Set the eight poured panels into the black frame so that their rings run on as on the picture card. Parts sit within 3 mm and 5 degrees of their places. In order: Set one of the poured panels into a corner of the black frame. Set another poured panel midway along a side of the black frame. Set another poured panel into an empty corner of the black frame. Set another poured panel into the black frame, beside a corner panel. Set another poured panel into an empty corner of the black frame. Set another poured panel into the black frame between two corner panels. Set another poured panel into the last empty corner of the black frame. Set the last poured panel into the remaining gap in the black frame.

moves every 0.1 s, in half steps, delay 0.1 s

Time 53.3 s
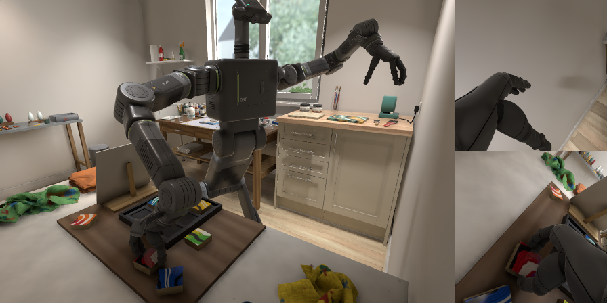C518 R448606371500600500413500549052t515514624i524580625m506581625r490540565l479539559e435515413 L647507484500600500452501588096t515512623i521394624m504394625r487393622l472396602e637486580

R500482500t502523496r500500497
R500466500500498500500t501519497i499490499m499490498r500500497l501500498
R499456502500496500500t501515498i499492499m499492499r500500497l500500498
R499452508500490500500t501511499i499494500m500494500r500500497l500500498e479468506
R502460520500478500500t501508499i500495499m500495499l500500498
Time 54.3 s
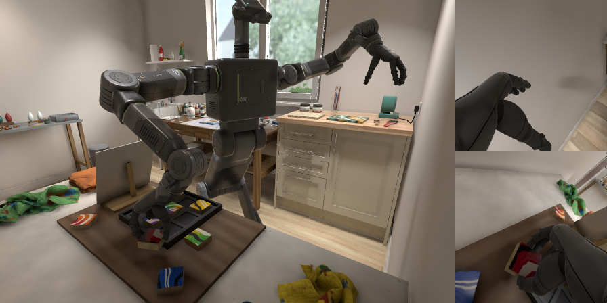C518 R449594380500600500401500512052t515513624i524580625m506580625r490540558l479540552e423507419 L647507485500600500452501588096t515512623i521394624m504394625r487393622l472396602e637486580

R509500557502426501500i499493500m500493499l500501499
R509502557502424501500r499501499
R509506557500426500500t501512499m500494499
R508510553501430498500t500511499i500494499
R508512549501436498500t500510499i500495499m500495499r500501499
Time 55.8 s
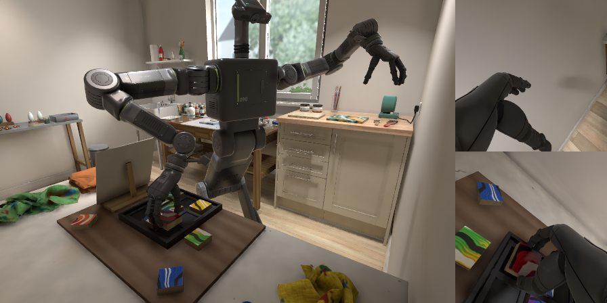C518 R452597403500600500440500420052t515513624i524580626m506580625r490543556l478542551e403506438 L647506485500600499452501588096t515512623i521394624m504394625r487393622l472396602e637486580

R499524497
R501522498e509512492
R501518498
R500514500
R501510498
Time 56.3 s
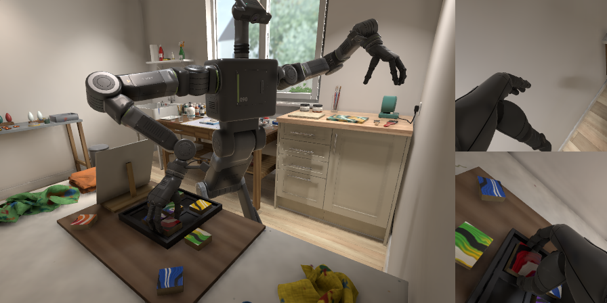C518 R452602402501600498440499420052t515513624i524580626m506580625r490543556l478542551e405508436 L647507485500600499452501588096t515512623i521394624m504394625r487393622l472396602e637486580

R500508500
R501504498
hold
Rt500511499i499494499
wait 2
R501504498t500506500i500497500m500497500
Rt501500500i501500500m500500501
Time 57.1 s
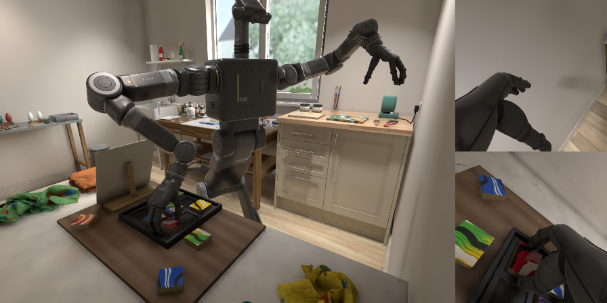C518 R452604403501600498440499420052t515513624i524580625m506580625r490543556l478542551e405509436 L647507485500600499452501588096t515512623i521394624m504394625r487393622l472396602e637486580

R500502500t500499500i500501500m500501500
R500498500t500499500i500502500m500502500
R500490500t500498500i500502500m500502499
R501480498i500502500m500502500
R503470497
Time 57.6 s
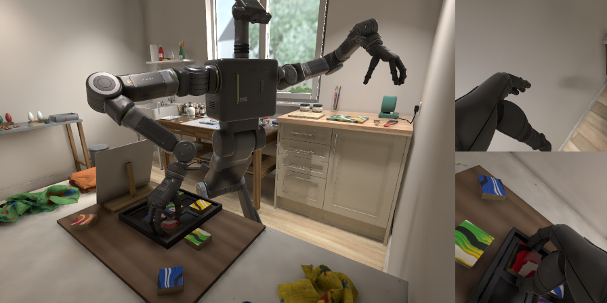C518 R452603403501600498440499420057t515511624i524582625m507583625r490543556l478542551e405509436 L647507485500600499452501588096t515512623i521394624m504394625r487393622l472396602e637486580

R508462496r500498502l500499501
R523466488r500497504l500500503
R540472479500502500500r500498506l500499503
R561486467501504503500l501498506
R577496457
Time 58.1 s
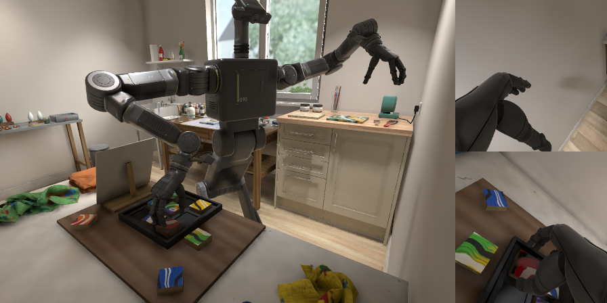C518 R457595400501600498439499420058t515510624i524583625m507584626r490540561l478541554e405508435 L647506485500600499452501588096t515512623i521394624m504394625r487393622l472396602e637486580

R581506456502502501500r500500502l500500503
R573512462502502501500r500500502l500500502
R552510475r500500502
R532508485500502500500r500500502
R513502492r500500502
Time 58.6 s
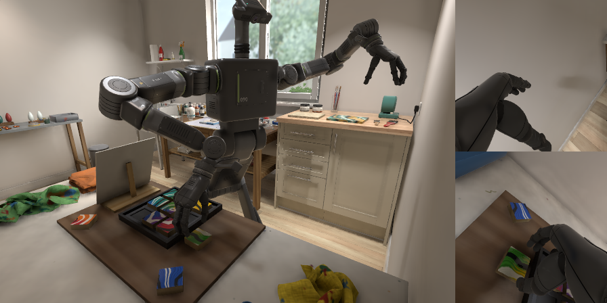C518 R474597391499600500438499422058t515510624i524583625m507584626r490540564l478539559e421512421 L647507484500600500452501588096t515512623i521394624m504394625r487393622l472396602e637486580

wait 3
R500500500
hold
hold
R500502500
hold
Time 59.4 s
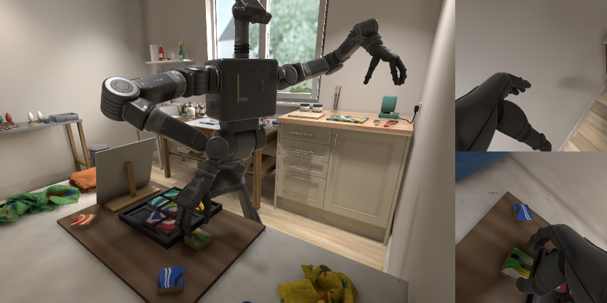C518 R476598391500600499437499422058t515510624i524583625m507584626r490540566l478539559e423512420 L647507485500600499452501588096t515512623i521394624m504394625r487393622l472396602e637486580

hold
hold
R498508499503500499500t500497500i500503500m500503500
R500520500t500495500i500505500m500505500
R499528502e513508493
R499530502e515508492
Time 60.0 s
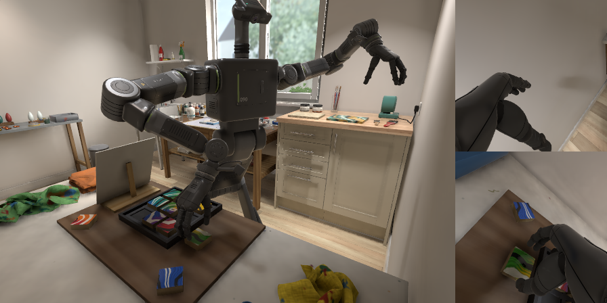C518 R475600391500600500437500422063t515508624i524586625m507586626r490540566l478539559e424513419 L647507485500600499452501588096t515512623i521394624m504394625r487393622l472396602e637486580

R499524497
R501516498
R500508500
R500502500500502500500
hold
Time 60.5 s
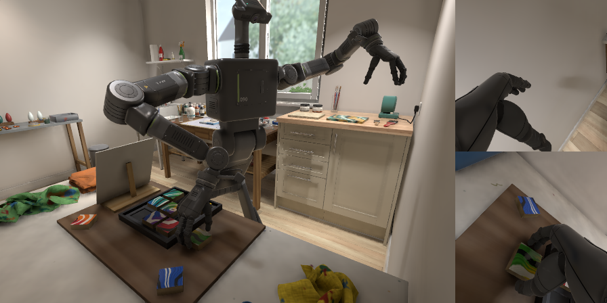C518 R476605391500600500438500422068t515506624i524588625m507588626r490540566l478539559e426514418 L647507485500600499452501588096t515512623i521394624m504394625r487393622l472396602e637486580

R500498500
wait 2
Rt500503500i500497500m500497500
Rt500505500i500495500m500495500
Rt500505500i500495500m500495500
Rt500504500i500495500m500495500
